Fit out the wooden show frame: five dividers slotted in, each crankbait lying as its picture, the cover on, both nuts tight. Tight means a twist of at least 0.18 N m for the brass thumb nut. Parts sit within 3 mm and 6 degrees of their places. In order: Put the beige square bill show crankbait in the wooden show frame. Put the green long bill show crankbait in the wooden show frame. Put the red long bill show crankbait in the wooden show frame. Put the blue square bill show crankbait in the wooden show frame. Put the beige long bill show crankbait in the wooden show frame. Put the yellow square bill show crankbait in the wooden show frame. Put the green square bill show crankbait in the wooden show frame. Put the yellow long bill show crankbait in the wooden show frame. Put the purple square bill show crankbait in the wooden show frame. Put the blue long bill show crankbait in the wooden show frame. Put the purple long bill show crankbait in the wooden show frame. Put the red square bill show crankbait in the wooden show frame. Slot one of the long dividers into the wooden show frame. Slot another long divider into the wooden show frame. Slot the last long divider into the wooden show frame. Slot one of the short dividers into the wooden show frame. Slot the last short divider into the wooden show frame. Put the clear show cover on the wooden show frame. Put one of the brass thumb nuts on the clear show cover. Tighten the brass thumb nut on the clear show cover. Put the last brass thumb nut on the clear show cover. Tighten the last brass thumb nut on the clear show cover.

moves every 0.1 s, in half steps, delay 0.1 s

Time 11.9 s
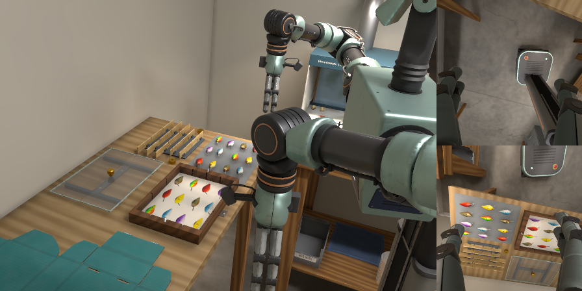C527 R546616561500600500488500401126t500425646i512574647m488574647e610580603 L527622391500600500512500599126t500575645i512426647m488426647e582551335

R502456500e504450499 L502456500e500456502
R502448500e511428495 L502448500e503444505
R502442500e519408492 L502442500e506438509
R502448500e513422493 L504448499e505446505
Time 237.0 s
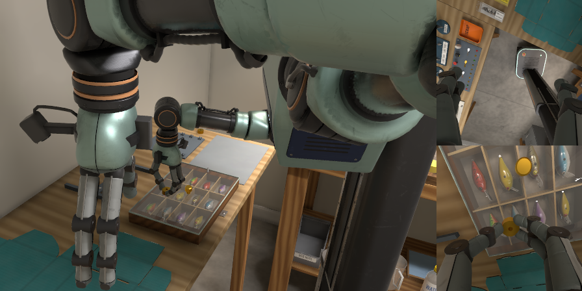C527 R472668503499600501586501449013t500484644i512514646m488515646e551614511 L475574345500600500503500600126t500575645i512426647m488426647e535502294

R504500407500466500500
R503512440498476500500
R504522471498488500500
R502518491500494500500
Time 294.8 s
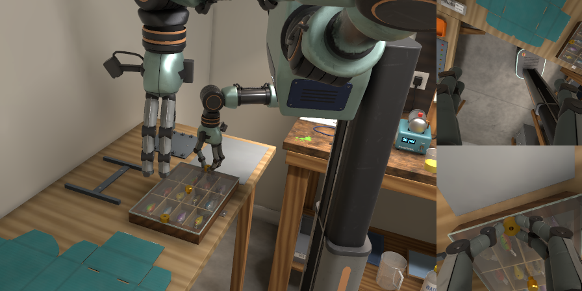C527 R500675554499600497574499432013t500485644i512516645m488516646e579606567 L483574397500600500503500600126t500575645i512426647m488426647e542502346

R504500501500616500500
R504500499500616500500
R504500499500614500500
R504500499500614500500
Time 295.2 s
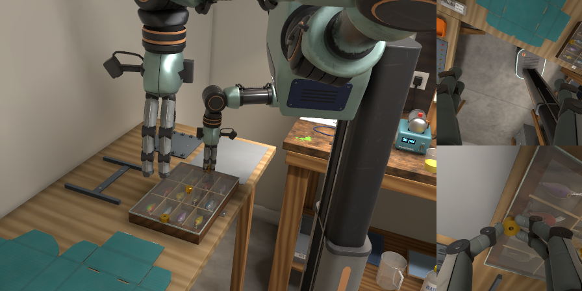C527 R501675554497600499499499400013t500485645i512516645m488515646e580606567 L483574397500600500503500600126t500575645i512426647m488426647e542502346

R503500497500618500500
R503500497500616500500
R502500498500618500500
R502500498500620500500
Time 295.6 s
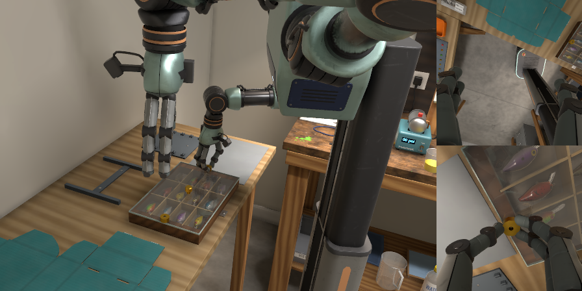C527 R501675554497600501423498436013t500485645i512515645m488515646e581606565 L483574397500600500503500600126t500575645i512426647m488426647e542502346

R501500496500620500500
R501500496500620500500
R499500496500618500500
R499500496500620500500
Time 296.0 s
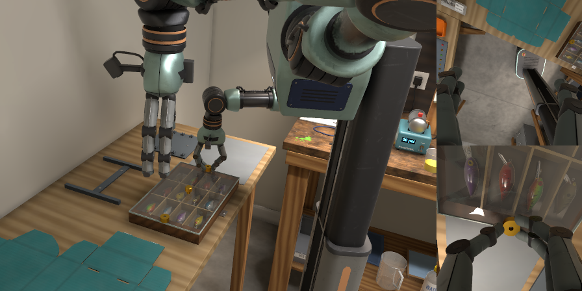C527 R501675554499600503402499519013t500485645i512515645m488515646e581608562 L483574397500600500503500600126t500575645i512426647m488426647e542502346

R500500498500620500500
R498500498498618500500
R498500498498614500500
R498500498500616500500 L502498502
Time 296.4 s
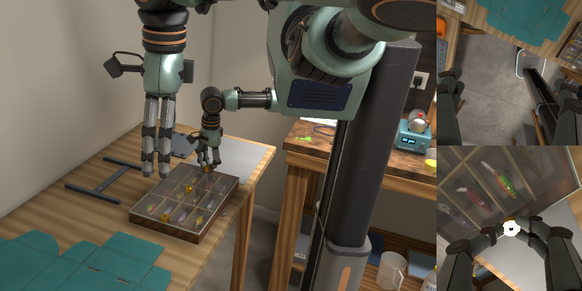C527 R501675553501600502452499588013t500485645i512515645m488516646e579609561 L483574396500600500503500600126t500575645i512426647m488426647e542502346

R498500500500612500500
R498500500500612500500
R498500500500612500500
R498500502498614500500
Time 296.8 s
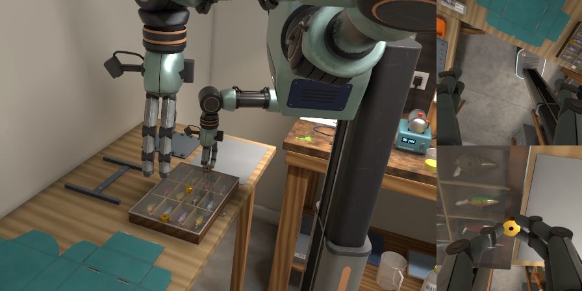C527 R500675553503600500532499595013t500485644i512516645m488516646e578609561 L483574397500600500503500600126t500575645i512426647m488426647e542502346

R498500502498614500500
R500500502500602500500t500515494i500488495m500486494
R500500500500564500500t500504499i500497499m500497499
R500500500500530500500t500499500i500501500m500501500
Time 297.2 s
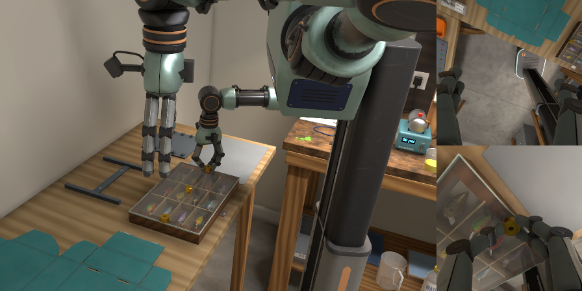C527 R500675554502600498589499546014t500485645i512516645m488516646e577608564 L483574397500600500503500600126t500575645i512426647m488426647e542502346

R500500500500510500500t500498500i500502500m500502500
Rt500497500i500503500m500503500
Rt500494500i500505500m500505500
Rt500493500i500507500m500506500
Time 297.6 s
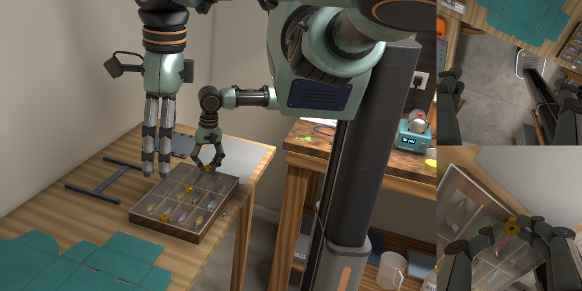C527 R500675553502600498592499539020t500482645i512519646m488519646e577608564 L483574397500600500503500600126t500575645i512426647m488426647e542502346

R502500500500494500500t500494500i500508500m500505500
R504498499500458502500i500504500
R504496499503414503500t500498500i500501500
R504496499503392503500i500499500
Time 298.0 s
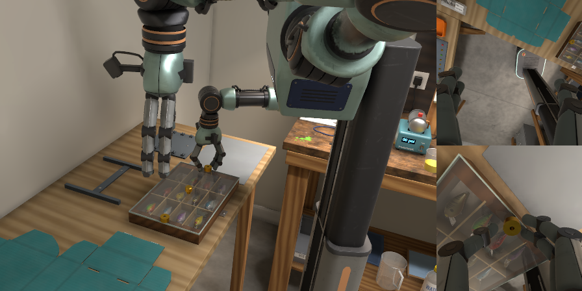C527 R500675553501600499581500558033t500475645i512526646m488524646e578608564 L483574396500600500503500600126t500575645i512426647m488426647e542502346

R504496499500388502500
R504498499500388500500i500499500
R504500501500386500500i500499500
R504500501500386500500i500499500
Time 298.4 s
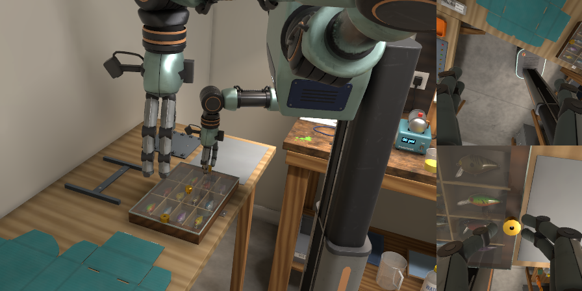C527 R501675553501600500512500599033t500475645i512525646m488525646e579608562 L483574396500600500503500600126t500575645i512426647m488426647e542502346

R504498501498384500500i500500501
R504498501498388500500i500500501
R503500503500388500500
R503500503500386500500
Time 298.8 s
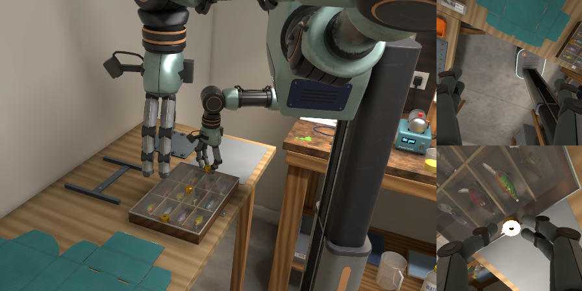C527 R501675553500600500434500575033t500475645i512525647m488525646e579608563 L483574396500600500503500600126t500575645i512426647m488426647e542502346

R503498503500386500500
R503498503500386500500
R502500502498386500500
R500500502498388500500
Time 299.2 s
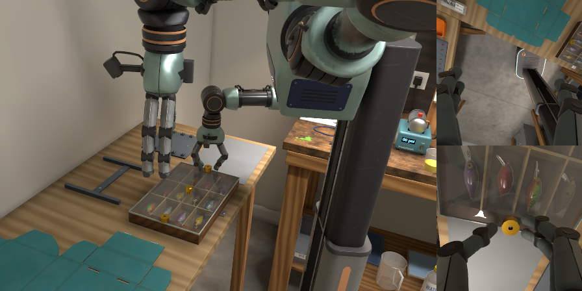C527 R501675554500600500400500500033t500475645i512525647m488525646e580607564 L483574396500600500503500600126t500575645i512426647m488426647e542502346

R501498504500388500500
R501498504500384500500
R500500502500386500500
R498500502500388500500
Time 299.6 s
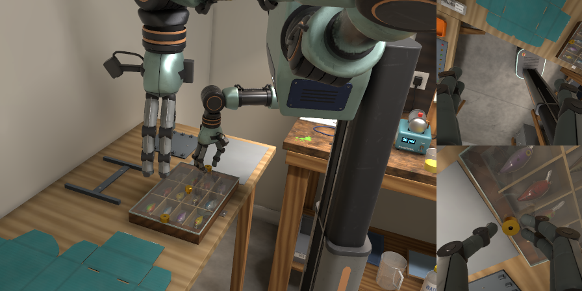C527 R501675554500600500433500426033t500475645i512525647m488525646e579607565 L483574397500600500503500600126t500575645i512426647m488426647e542502346

R498498500500386500500
R498498500500388500500
R500500500500388500500
R500500500500384500500
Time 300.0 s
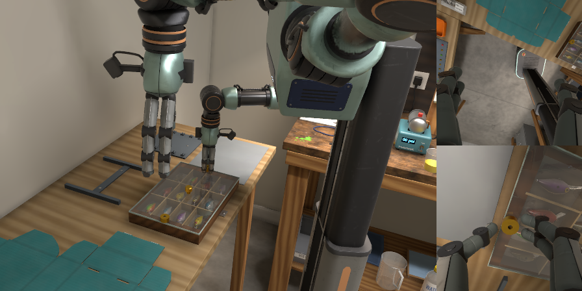C527 R500675554500600500510500401033t500475645i512525647m488525646e579607564 L483574396500600500503500600126t500575645i512426647m488426647e542502346

R500500500498386500500
R500498500498386500500
R500498500500388500500
R500498498500388500500i500499500
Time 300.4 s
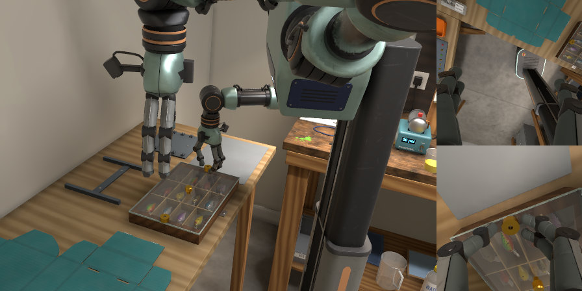C527 R500675554500600500582500442033t500475645i512525647m488525646e578607565 L483574396500600500503500600126t500575645i512426647m488426647e542502346

R500500498500412500500t500504500i500495500m500496500
R502500500500452500500
R502498502500480500500i500495500m500496500
R502498502t500504500i500495500m500496500
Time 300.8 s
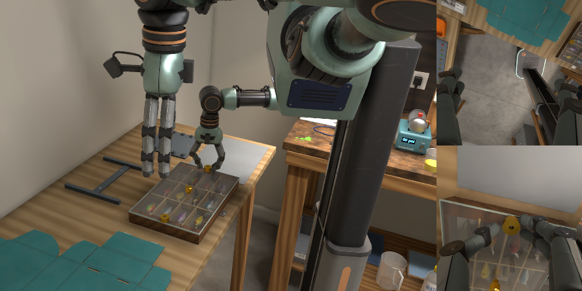C527 R500675554501600500600499492026t500478645i512521647m488522646e578608563 L483574396500600500503500600126t500575645i512426647m488426647e542502346

Rt500504500i500495500m500496500
Ri500495500m500496501
Rt500504500i500500499m500496500
R500500500500522502500t500499500i500498499m500499500
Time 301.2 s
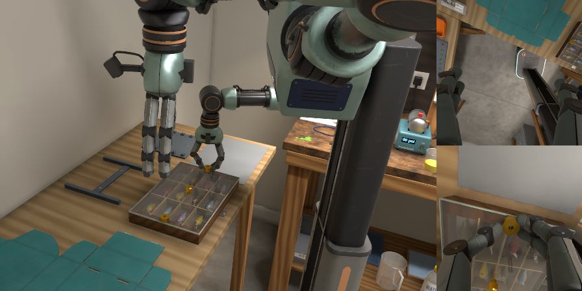C527 R500675554501600500600499492019t500481645i512518647m488518647e578608564 L483574397500600500503500600126t500575645i512426647m488426647e542502346

R500500502500566502500t500508497i500492497m500494497
R502500502500600500500t500516493i500485495m500487495
R502498502500612500500t500515494m500489496
R502498502500614500500t500516493i500486495m500488496
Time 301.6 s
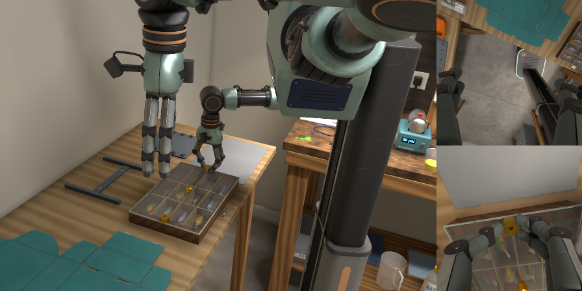C527 R500675554500600500583500444015t500484644i512515646m488516646e579608564 L483574397500600500503500600126t500575645i512426647m488426647e542502346

R502498502500616500500t500517492i500485494m500488495
R502498502500616500500
R502498500500614500500
R502498500500612500500t500515494i500486495m500489496
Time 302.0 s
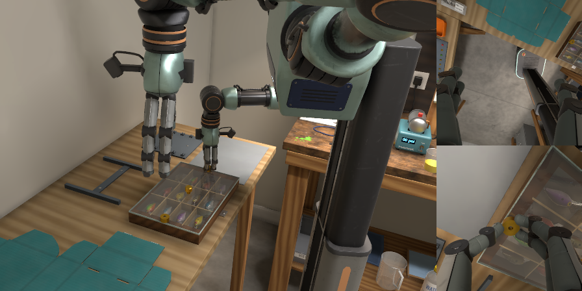C527 R501675554500600500512500401014t500484644i512515646m488515646e579607565 L483574397500600500503500600126t500575645i512426647m488426647e542502346

R504498499500614502500t500517493m500488496
R504498499500616502500t500520490i500483493m500485494
R504498499500616500500t500516493i500486495m500489496
R502498498500612500500
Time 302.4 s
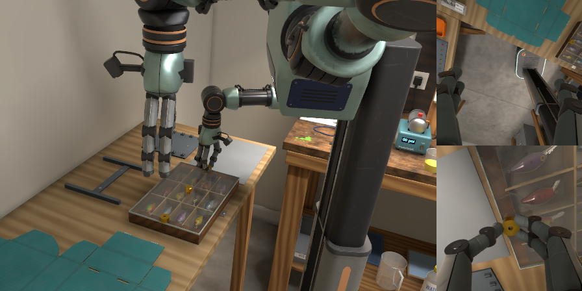C527 R501675554500600500433500425014t500484644i512515646m488515646e580607565 L483574397500600500503500600126t500575645i512426647m488426647e542502346

R502498498500614500500
R502498498500612500500t500517492i500486494m500488495
R502498498500614500500t500519491i500484493m500487495
R502498498500614500500t500516493i500487495m500489496
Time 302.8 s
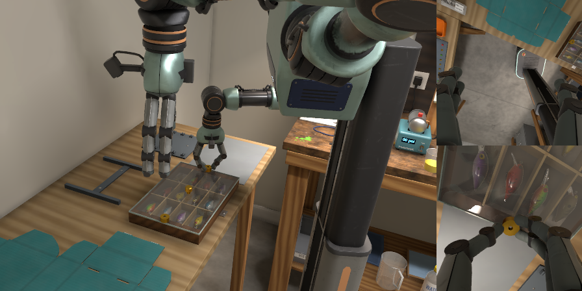C527 R501675554500600500400500499014t500484644i512515646m488515646e580607564 L483574397500600500503500600126t500575645i512426647m488426647e542502346

R499498496500616500500
R500498498500614500500t500517492i500486494
R500498498500614500500t500518492i500485494m500487495
R500498498500614500500t500520490i500483493m500485494
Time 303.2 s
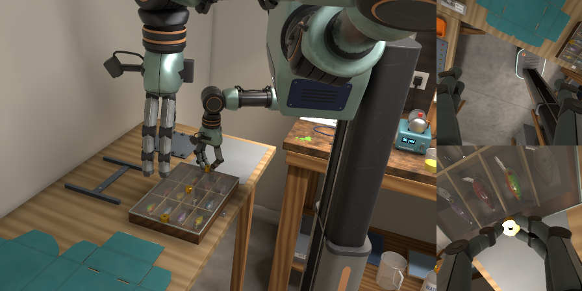C527 R501675553500600500434500575014t500484644i512515646m488515646e579608563 L483574397500600500503500600126t500575645i512426647m488426647e542502346

R500498498500614500500t500521490i500482492
R498498498500614500500
R498498498500616500500t500522489i500481491m500483493
R498498500500614500500
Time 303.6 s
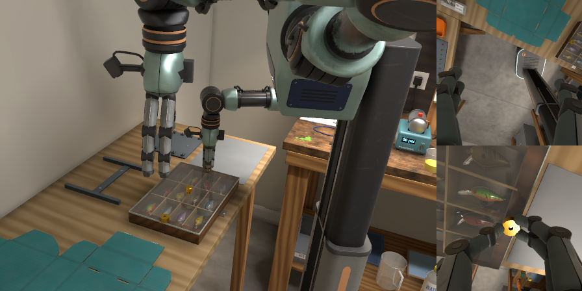C527 R501675553500600500513500599013t500484644i512515646m488515646e579608563 L483574397500600500503500600126t500575645i512426647m488426647e542502346

R498498500500612500500
R498498500500614500500m500484493
R498498500500604500500t500514494i500488495m500490496
R500498500500570500500t500504499i500496499m500497499
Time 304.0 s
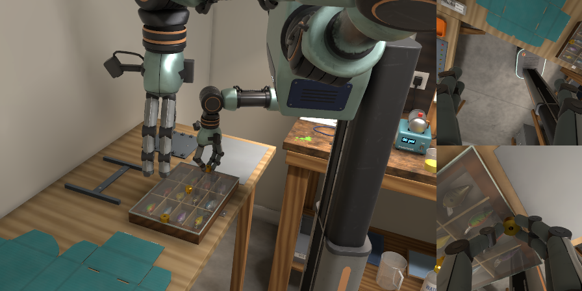C527 R500675553500600500582500557013t500485644i512515646m488515646e578608563 L483574397500600500503500600126t500575645i512426647m488426647e542502346

R500498500500532500500t500499500i500501500m500501500
Rt500498500i500502500m500502500
Rt500497500i500502500m500503500
Rt500495500i500504500m500504500
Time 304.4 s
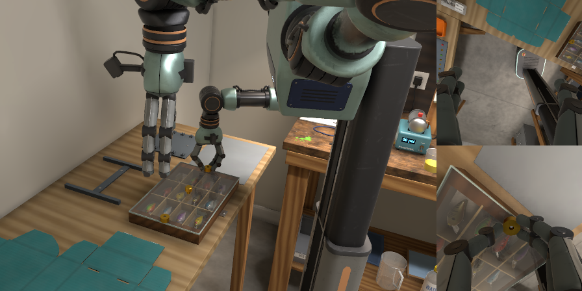C527 R500675553500600500593500537018t500483644i512518646m488518646e578608563 L483574397500600500503500600126t500575645i512426647m488426647e542502346

Rt500493501i500507500m500506500
R502500500500496500500i500507500m500506500
R502498500500458500500i500505500m500504500
R504498499500414502500t500498500i500501500m500501500
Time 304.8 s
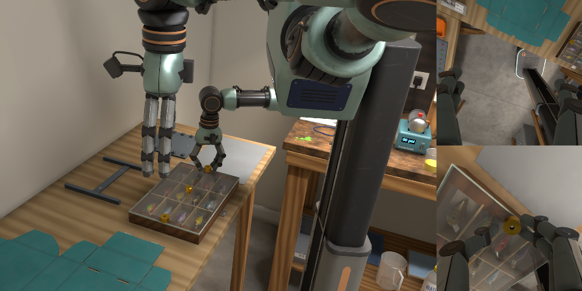C527 R500675553501600500591500542031t500476645i512524647m488524646e578608563 L483574396500600500503500600126t500575645i512426647m488426647e542502346

R504498499500392502500
R504498499500386500500t500499500
R504498501500388500500
R504500501500388500500
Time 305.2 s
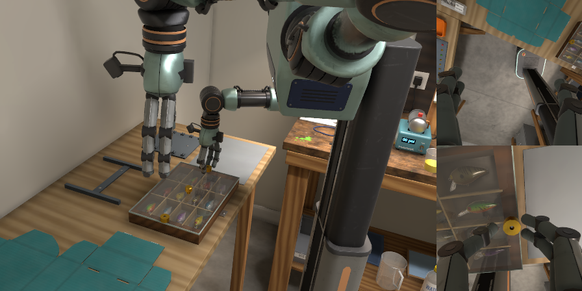C527 R500675553500600500534500594032t500475645i512525647m488524646e579608562 L483574396500600500503500600126t500575645i512426647m488426647e542502346

R504500501500386500500
R504498501500386500500
R504498501500388500500
R504500501500384500500
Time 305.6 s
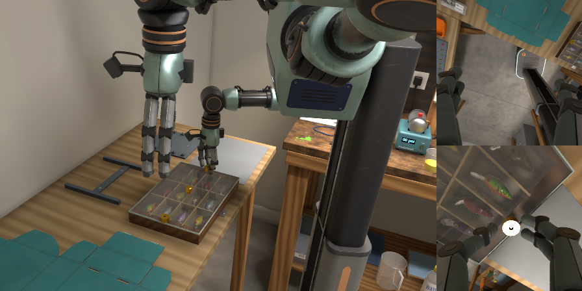C527 R501675553500600500453500588032t500475645i512525647m488524646e579608563 L483574396500600500503500600126t500575645i512426647m488426647e542502346

R503500503500386500500
R503498503500386500500
R503498503500386500500
R501498504500388500500
